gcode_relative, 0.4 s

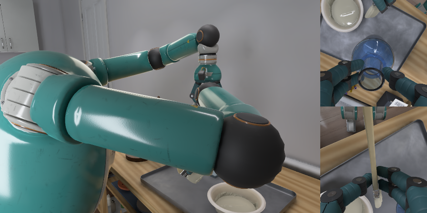R 368 -64 126, -15 24 -96, 0 97 24, 1, tips 0 -7 145, 12 10 146, -12 11 146. L 470 43 280, 0 0 -100, -76 65 0, 26, tips 0 21 145, 12 -22 146, -12 -23 147. Base. Camera 160 -648 447, 21 96 -21, 98 -22 -3

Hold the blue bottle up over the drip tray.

T1 G91 G1 X-14.4 Y34.3 Z-31.5 A-5.1 B-26.0 C9.7 S0.0
T2 G91 G1 X0.0 Y0.2 Z0.0 A0.0 B0.0 C-21.0 S11.2
